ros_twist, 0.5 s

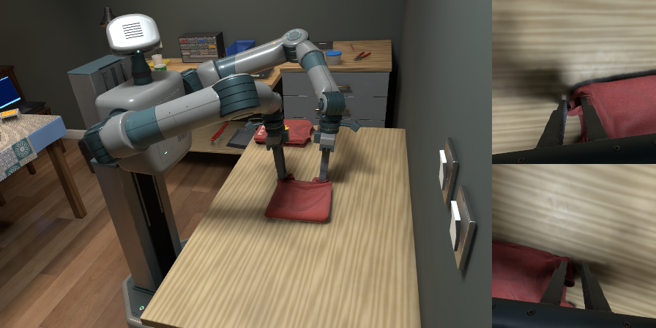R 473 121 837, 12 -6 -99, -18 98 -9, 28. L 617 145 836, -9 -10 -99, 18 -98 9, 28. Base. Camera 883 -962 1572, -39 77 -51, 91 39 -10

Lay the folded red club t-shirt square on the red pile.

right_twist: {linear: {x: -0.007, y: 0.038, z: -0.003}, angular: {x: 0.00, y: 0.00, z: 0.00}}
right_gripper: {position: 0.028}
left_twist: {linear: {x: -0.007, y: 0.038, z: -0.003}, angular: {x: 0.00, y: 0.00, z: 0.00}}
left_gripper: {position: 0.028}
cmd_vel: {linear: {x: 0.000, y: 0.000}, angular: {z: 0.000}}
